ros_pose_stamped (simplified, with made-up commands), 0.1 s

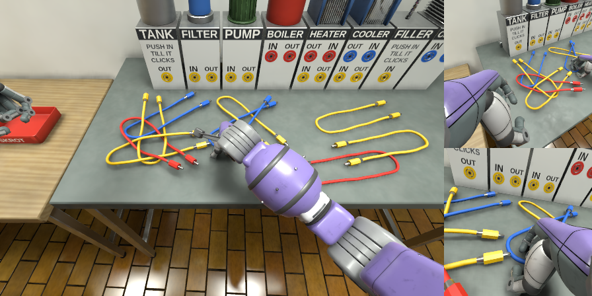R 539 18 -3, 10 36 -93, 96 -28 0, 16, tips 17 25 106, 17 68 108, 6 43 74, -10 40 66. L 426 398 197, -26 -42 -87, -96 18 20, 15, tips 17 -26 106, 17 -68 108, 6 -43 75, -10 -40 66. Base. Head 0 52. Camera 142 0 502, 61 0 -79, 0 -100 0
right_pose: {position: {x: 0.5393, y: 0.0185, z: -0.0030}, orientation: {x: -0.786, y: -0.588, z: -0.152, w: 0.114}}
right_gripper: {position: 0.0155}
right_thumb: {thumb_x: 0.0168, thumb_y: 0.0252, thumb_z: 0.1061}
right_index: {index_x: 0.0171, index_y: 0.0681, index_z: 0.1075}
right_middle: {middle_x: 0.0061, middle_y: 0.0434, middle_z: 0.0742}
right_ring: {ring_x: -0.0101, ring_y: 0.0398, ring_z: 0.0659}
left_pose: {position: {x: 0.4256, y: 0.3977, z: 0.1975}, orientation: {x: 0.637, y: -0.728, z: 0.074, w: 0.241}}
left_gripper: {position: 0.0152}
left_thumb: {thumb_x: 0.0174, thumb_y: -0.0257, thumb_z: 0.1064}
left_index: {index_x: 0.0174, index_y: -0.0682, index_z: 0.1077}
left_middle: {middle_x: 0.0061, middle_y: -0.0435, middle_z: 0.0746}
left_ring: {ring_x: -0.0100, ring_y: -0.0402, ring_z: 0.0658}
base: {forward: 0.0000, left: 0.0000, turn_left: 0.000}
head: {pan: -0.001, tilt: 0.909}

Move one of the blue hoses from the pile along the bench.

right_pose: {position: {x: 0.5392, y: 0.0193, z: -0.0033}, orientation: {x: -0.786, y: -0.588, z: -0.152, w: 0.115}}
right_gripper: {position: 0.0152}
right_thumb: {thumb_x: 0.0167, thumb_y: 0.0251, thumb_z: 0.1062}
right_index: {index_x: 0.0170, index_y: 0.0681, index_z: 0.1076}
right_middle: {middle_x: 0.0061, middle_y: 0.0434, middle_z: 0.0744}
right_ring: {ring_x: -0.0101, ring_y: 0.0409, ring_z: 0.0660}
left_pose: {position: {x: 0.4257, y: 0.3977, z: 0.1973}, orientation: {x: 0.638, y: -0.728, z: 0.075, w: 0.241}}
left_thumb: {thumb_x: 0.0171, thumb_y: -0.0263, thumb_z: 0.1059}
left_index: {index_x: 0.0173, index_y: -0.0683, index_z: 0.1078}
left_middle: {middle_x: 0.0061, middle_y: -0.0431, middle_z: 0.0746}
left_ring: {ring_x: -0.0100, ring_y: -0.0401, ring_z: 0.0658}
head: {pan: 0.000, tilt: 0.909}
